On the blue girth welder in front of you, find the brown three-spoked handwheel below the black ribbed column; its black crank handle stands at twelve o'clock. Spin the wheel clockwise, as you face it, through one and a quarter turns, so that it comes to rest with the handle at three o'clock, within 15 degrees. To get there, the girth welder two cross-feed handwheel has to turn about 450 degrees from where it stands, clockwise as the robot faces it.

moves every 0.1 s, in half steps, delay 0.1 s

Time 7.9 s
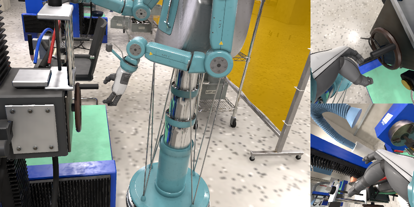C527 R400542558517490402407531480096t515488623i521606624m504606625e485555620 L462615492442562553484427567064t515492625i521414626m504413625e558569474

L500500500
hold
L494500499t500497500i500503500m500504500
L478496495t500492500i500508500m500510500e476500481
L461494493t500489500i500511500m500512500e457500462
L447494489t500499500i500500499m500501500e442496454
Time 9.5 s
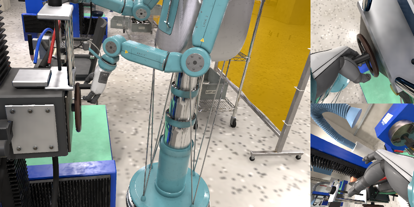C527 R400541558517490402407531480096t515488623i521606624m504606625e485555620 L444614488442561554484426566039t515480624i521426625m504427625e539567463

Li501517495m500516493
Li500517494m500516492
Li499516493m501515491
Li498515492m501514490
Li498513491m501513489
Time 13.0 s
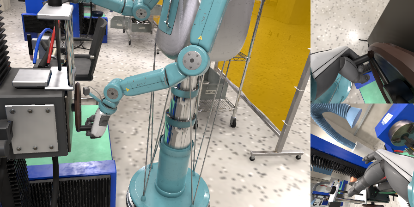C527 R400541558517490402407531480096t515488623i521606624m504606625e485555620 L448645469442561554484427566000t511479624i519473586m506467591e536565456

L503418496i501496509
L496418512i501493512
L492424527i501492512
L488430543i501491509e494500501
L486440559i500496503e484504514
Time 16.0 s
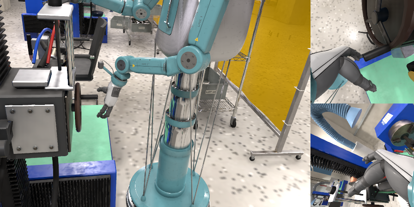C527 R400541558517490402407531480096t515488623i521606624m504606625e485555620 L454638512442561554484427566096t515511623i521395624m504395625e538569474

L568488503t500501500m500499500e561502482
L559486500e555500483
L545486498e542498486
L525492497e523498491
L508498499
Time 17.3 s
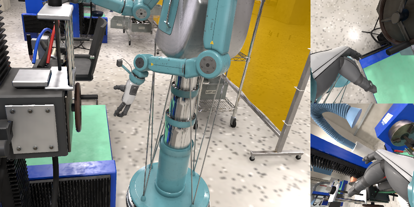C527 R400541558517490402407531480096t515488623i521606624m504606625e485555620 L470634513442561554484426566096t515512623i521394624m504394626e554569469

hold
hold
hold
hold
hold
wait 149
done
